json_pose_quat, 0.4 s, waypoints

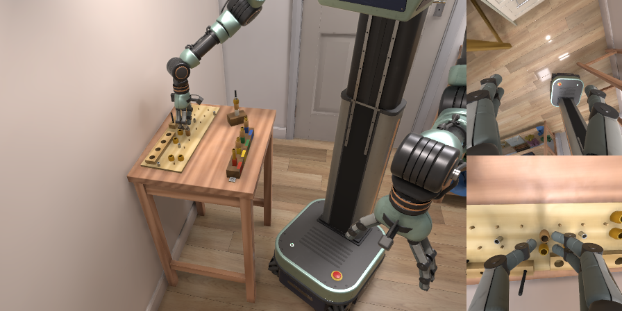R 316 -547 63, 4 2 -100, 87 48 4, 23, tips 0 -21 146, 12 19 147, -12 20 147. L 523 334 269, 0 0 -100, 0 -100 0, 126, tips 0 75 145, 12 -74 147, -12 -74 147. Base. Camera 972 410 850, -52 -56 -65, -69 72 -6
{"right": {"position": [0.316, -0.547, 0.063], "rotation": [0.012, 0.507, 0.862, 0.018], "gripper": 0.023, "thumb": [0.000, -0.021, 0.146], "index": [0.012, 0.019, 0.147], "middle": [-0.012, 0.020, 0.147]}, "left": {"position": [0.523, 0.334, 0.269], "rotation": [0.000, 1.000, 0.000, -0.001], "gripper": 0.126, "thumb": [0.000, 0.075, 0.145], "index": [0.012, -0.074, 0.147], "middle": [-0.012, -0.074, 0.147]}, "base": [0.000, 0.000, 0.000]}

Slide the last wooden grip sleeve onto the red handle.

{"right": {"position": [0.316, -0.546, 0.036], "rotation": [0.007, 0.507, 0.862, 0.015], "gripper": 0.024, "index": [0.012, 0.020, 0.147]}, "left": {"position": [0.524, 0.334, 0.269]}}
